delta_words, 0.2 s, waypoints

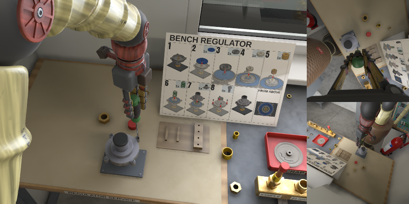R -49 693 522, 0 100 1, 49 -1 87, 30. Camera 950, 0 79 61, 100 -1 0

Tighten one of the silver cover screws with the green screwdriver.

R right 2 up 1 near 3 ccw 31 close 9
